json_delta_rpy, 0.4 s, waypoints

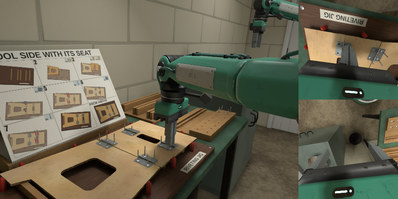R 458 -343 320, 0 0 -100, 0 100 0, 110. L 498 468 54, 0 0 -100, 1 100 0, 2. Base. Camera 218 972 338, 56 -78 -27, -81 -59 4

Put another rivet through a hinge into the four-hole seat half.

{"right": {"position": {"x": -0.1, "y": 0.1, "z": 0.1}}, "left": {"position": {"x": -0.4, "y": 0.2, "z": 5.1}, "grip": 0.15}}
